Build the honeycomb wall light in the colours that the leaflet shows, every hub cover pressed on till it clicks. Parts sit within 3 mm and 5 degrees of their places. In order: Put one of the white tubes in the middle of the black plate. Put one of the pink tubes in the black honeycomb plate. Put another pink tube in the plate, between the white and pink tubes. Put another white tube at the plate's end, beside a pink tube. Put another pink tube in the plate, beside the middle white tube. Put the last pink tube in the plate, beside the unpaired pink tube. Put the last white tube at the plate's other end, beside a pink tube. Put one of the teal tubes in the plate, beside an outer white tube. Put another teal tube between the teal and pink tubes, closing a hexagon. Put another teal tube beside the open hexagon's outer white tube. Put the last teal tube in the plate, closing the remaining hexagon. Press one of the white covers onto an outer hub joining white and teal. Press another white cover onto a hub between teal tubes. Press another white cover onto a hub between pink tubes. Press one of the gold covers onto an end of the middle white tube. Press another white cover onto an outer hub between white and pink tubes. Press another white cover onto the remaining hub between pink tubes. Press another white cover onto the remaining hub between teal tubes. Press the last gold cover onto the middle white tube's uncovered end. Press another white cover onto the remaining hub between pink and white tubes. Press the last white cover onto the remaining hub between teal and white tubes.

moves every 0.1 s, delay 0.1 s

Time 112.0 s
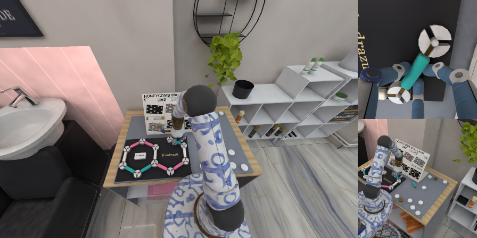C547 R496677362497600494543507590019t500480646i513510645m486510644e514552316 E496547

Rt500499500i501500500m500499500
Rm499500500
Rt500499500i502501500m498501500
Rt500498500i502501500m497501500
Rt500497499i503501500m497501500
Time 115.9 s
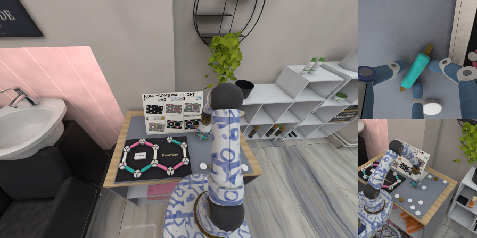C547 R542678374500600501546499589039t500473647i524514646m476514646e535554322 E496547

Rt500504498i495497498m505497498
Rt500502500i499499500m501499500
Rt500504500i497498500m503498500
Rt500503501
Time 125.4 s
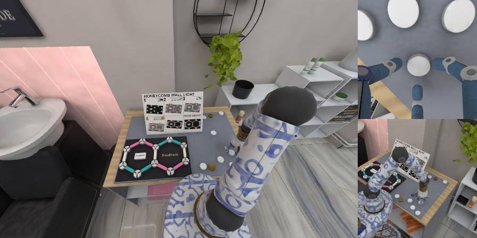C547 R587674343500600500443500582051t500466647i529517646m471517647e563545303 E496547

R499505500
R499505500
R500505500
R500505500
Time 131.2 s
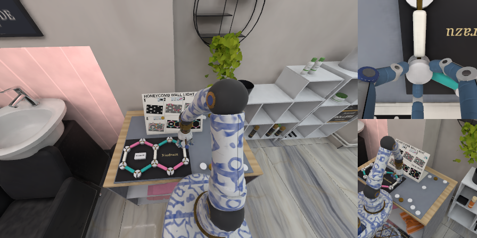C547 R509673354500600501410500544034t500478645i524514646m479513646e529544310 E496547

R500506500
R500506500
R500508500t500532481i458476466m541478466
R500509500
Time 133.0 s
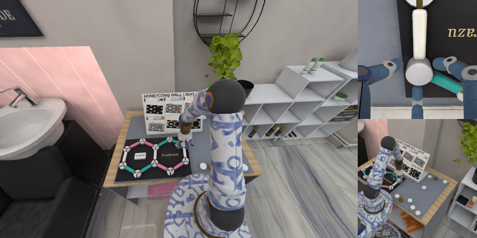C547 R509674354500600501410500544052t500466646i530518646m471517646e529545311 E496547

R505478503i503502500
R516473510501500500500t500497500
R529472517503500500500
R542474523504500500500
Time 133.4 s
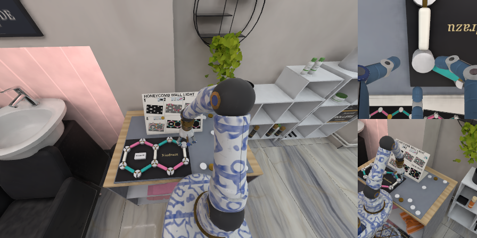C547 R512666357500600502410499544061t500462647i533519647m467519647e532541306 E496547

R549476526505500500500
R551477527506500500500
R551477528507500500500
R552479529508500500500
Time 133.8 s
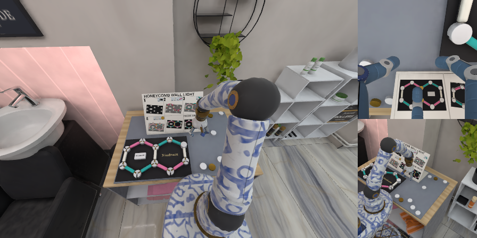C547 R535653370499599510410495543062t500461647i534520646m467520647e543539300 E496547

R551483531508500500500
R550487535508500500500
R546494539509500500500
R544502543509500500500
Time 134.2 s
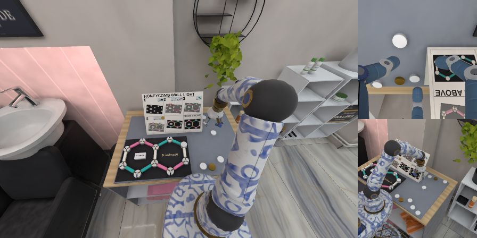C547 R557646385498598522410489542062t500461647i534520646m467520647e552542304 E496547

R539510545509500500500
R533519548509500500500
R528525549508500500500
R525529551508500500500
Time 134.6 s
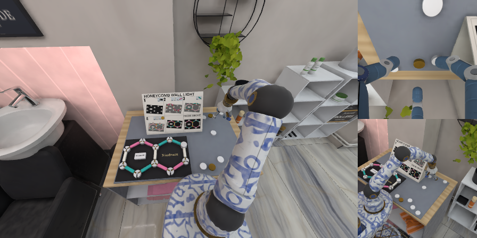C547 R574652406497594533410483540062t500461647i534520646m466520647e563555317 E496547

R523529551508501500500
R523526550508501500500
R521522546507500500500
R520517539505500500500
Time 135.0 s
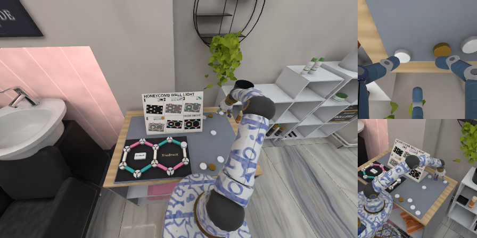C547 R584662425497591542410479539062t500461647i534520646m466520647e569571327 E496547

R515516530504500500500
R509518518
R503516509
R500509504
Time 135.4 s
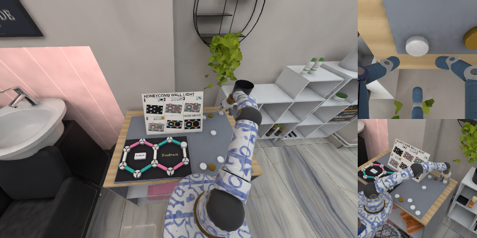C547 R591670438496589546410477537062t500461647i534520646m466520647e572590335 E496547

R499502501
hold
hold
R499505500
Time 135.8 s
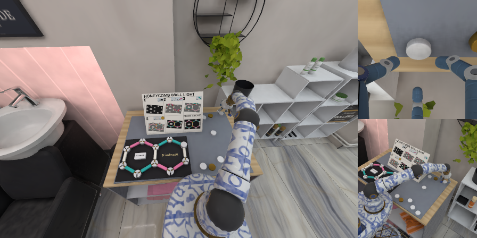C547 R591672439497589546410477537062t500461647i534520646m466520647e572592335 E496547

R498510500501501500500
R498511500
R499509500
R499508500
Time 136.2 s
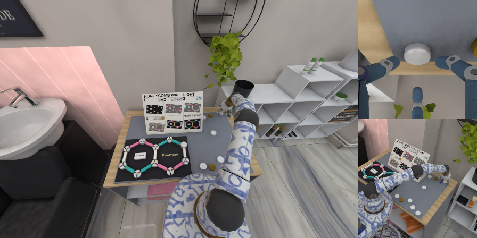C547 R591675439497588547410477538062t500461647i534520646m466520647e572593336 E496547

R499505500
R500502500
hold
hold
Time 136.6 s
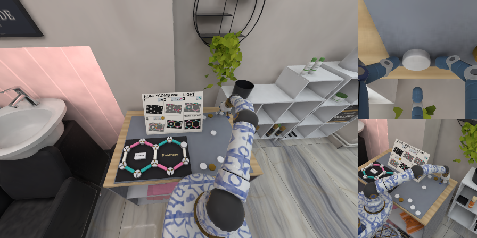C547 R590678440497588547410477538062t500461646i534520646m466520647e572594336 E496547

hold
R500501500t500503500i498498500m503498499
R500502500t500509500i493495500m508495499
Rt500511500i490494500m510494500
Rt500503499i496497499m504497499
Rt500506498i491495497m509495497
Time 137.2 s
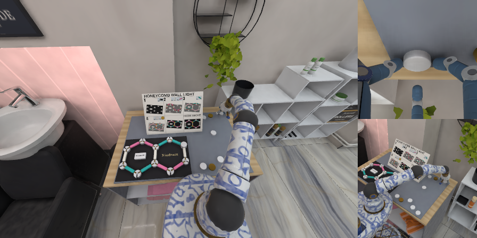C547 R590678440497588547410477538048t500468646i528517646m472516646e572595336 E496547

Rt500509497i489492496m511494496
hold
Rt500510498i491491497m507496498
R499500499i492489497
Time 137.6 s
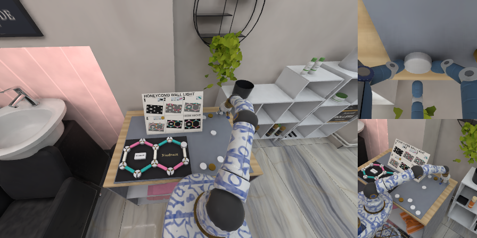C547 R590678440497588547410477538036t500471646i524518646m483510643e572595336 E496547

R497499493t500509497
R494499487i492488496
R492498483
R491499481
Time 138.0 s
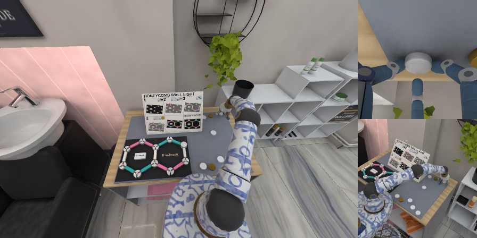C547 R589678437497588547410477538034t500471646i524518646m486508642e572590335 E496547

R491499481i492487496
R491500481
R491500481
R491500481
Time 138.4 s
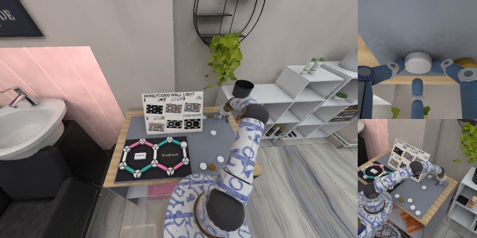C547 R585678428497588548410477538034t500471646i524517646m486508642e573580330 E496547

R491500482i493487496
R491500483
R493500485
R495499489
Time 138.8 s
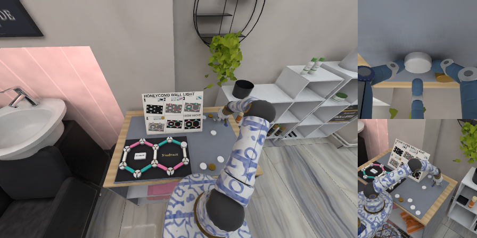C547 R581678419497588548410477538034t500471646i525517646m486508642e572572326 E496547

R497500494
hold
hold
Ri493486495
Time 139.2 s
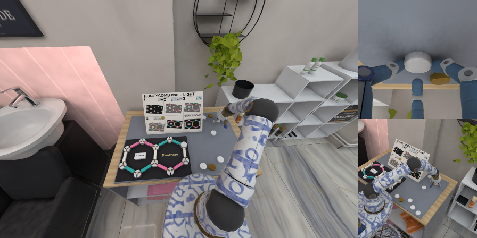C547 R580678417497588547410477538034t500471646i525517646m486508642e572571325 E496547

Rt500507498i494490497
Rt500502499i498497499
Rt500499500i500501500
Rt500499500i501501500m499501500
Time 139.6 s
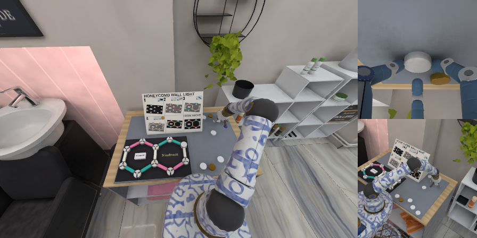C547 R580678417497588547410477538035t500470646i526517646m486508642e572571325 E496547

Rt500498500i501501500m498501500
Rt500497500i502501500m497502500
Rt500494500i505502500m492505501
Rt500491500i506502500m486508503
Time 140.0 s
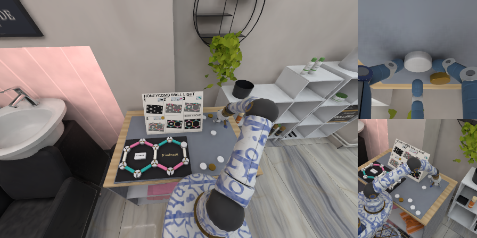C547 R580678417497588547410477538040t500468646i527519646m484509642e572571325 E496547

Rt500491501i504500500m487508504
Rt500492501m490506503
R500500500t500493501i502499500m494503501
R500494500499500500500t500493501m497501501
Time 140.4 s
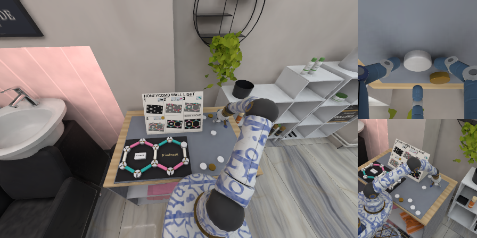C547 R580678417497588547410477538057t500462646i531519646m470518646e572571325 E496547

R500488500496500500500
R500487500491500500500t500502500m499501500
R500489500485500499500t500506500
R500493499481499499500
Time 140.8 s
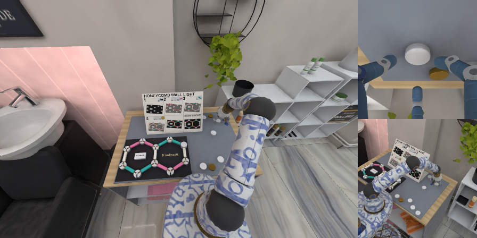C547 R580673417498594535410483540061t500459647i533519646m468519646e568570327 E496547

R500495498480499499500
R500499497482500498500
R500503497484500498500
R500506498488500499500
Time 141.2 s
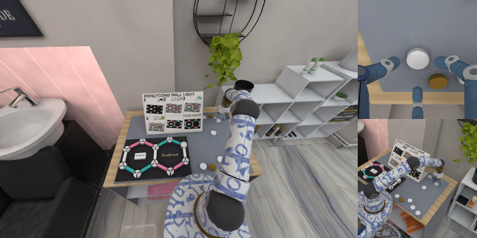C547 R580672415499599511410495543059t500462647i533519646m468519646e564578333 E496547

R500508499492500500500
R499505500496500500500
R500502500
hold
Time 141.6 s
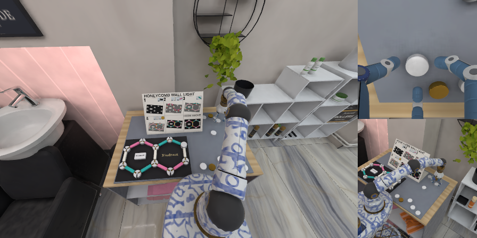C547 R580675414500600500410500543059t500462647i533519646m468519646e562587338 E496547

hold
R500505500t500503500i498499500m502499500
R500509500
R500510500499500499500t500506499i493496499m507496499
R500508500t500501500i499500500m499500500
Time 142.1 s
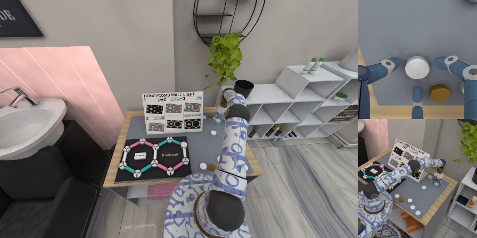C547 R580677414500600500410500543056t500464647i532518646m469518646e562589338 E496547

R500507500t500504499i495498499m504497499
R500505500t500499501i501501501m499500501
R500502500
Rt500499500
